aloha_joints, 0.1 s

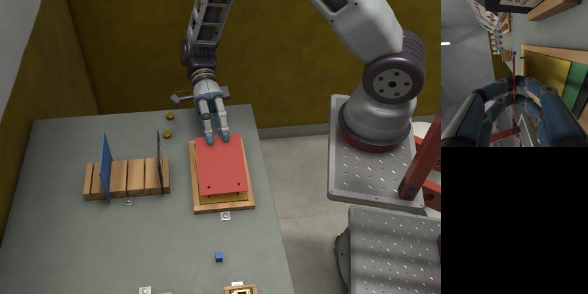R joints 7 43 120 56 82 17, 651 164 946, -38 88 -29, 8 -28 -96, 0, tips 18 -6 146, 18 6 146, -18 6 146, -18 -6 146. Torso joints 401. Base. Camera 518 815 1660, 13 -66 -74, -98 -19 0
[0.123, 0.742, 2.101, 0.985, 1.437, 0.291, 0.00, 0.018, -0.006, 0.146, 0.018, 0.006, 0.146, -0.018, 0.006, 0.146, -0.018, -0.006, 0.146, 0.401, 0.000, 0.000, 0.000]

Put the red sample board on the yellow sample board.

[0.123, 0.747, 2.100, 0.985, 1.435, 0.287, 0.00, 0.018, 0.023, 0.126, 0.018, -0.034, 0.117, -0.018, -0.032, 0.117, -0.018, 0.033, 0.116, 0.401, 0.000, 0.000, 0.000]
